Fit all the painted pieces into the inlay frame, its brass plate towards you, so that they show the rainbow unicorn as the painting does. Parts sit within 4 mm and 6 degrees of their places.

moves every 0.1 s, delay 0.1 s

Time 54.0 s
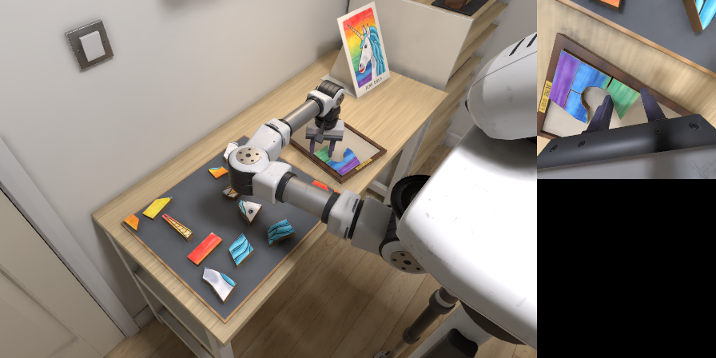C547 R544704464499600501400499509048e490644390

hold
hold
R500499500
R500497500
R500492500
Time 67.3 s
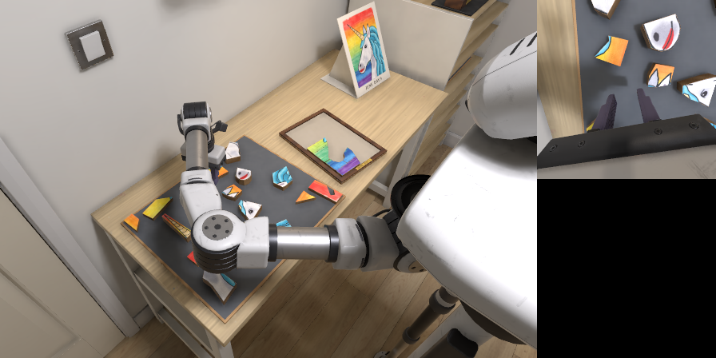C547 R455694426499600499596500473037e479636338

R447500469500461500500e500503494
R446501469500461500500e500503498
R447502470500463501500e500502501
R450503471500464501500e498503507
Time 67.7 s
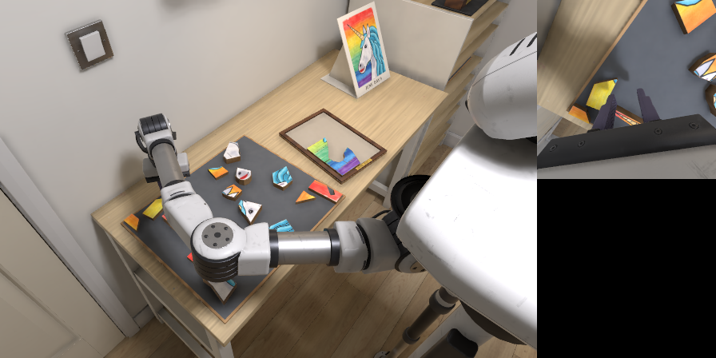C547 R433694414500600499596500528037e479637335

R455504474500468501500
R462506478500473501500
R470507484499479501500
R479507489499485501500
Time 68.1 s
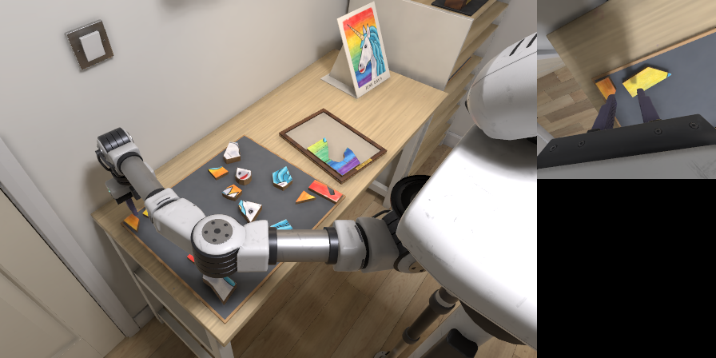C547 R414696403500600499573501568037e479638338

R486505493500490501500
R493503496500495500500
R497501499
hold
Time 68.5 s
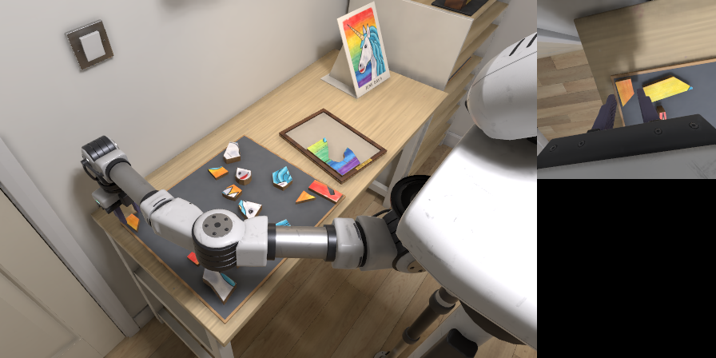C547 R407698399500600499561501579037e478640342

R500500500500500501500
hold
hold
hold
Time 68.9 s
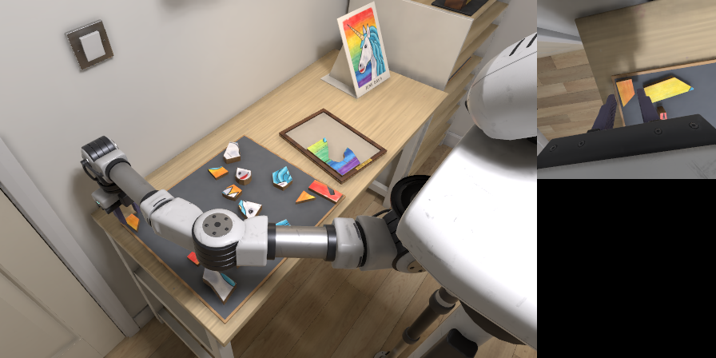C547 R407698399499600499561502579037e478640342

R500501500
R500502500
R500505500
R501507500
R501510500
